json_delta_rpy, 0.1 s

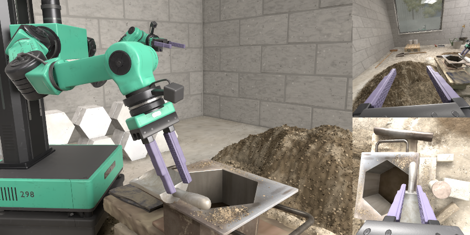R 531 -564 407, 35 -7 -93, -69 -70 -21, 28. L 454 339 663, 77 -61 -17, -62 -79 0, 80. Camera 580 -1072 633, -9 97 -21, 100 9 -3

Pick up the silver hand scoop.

{"right": {"position": {"x": 2.4, "y": 0.6, "z": -7.0}}}
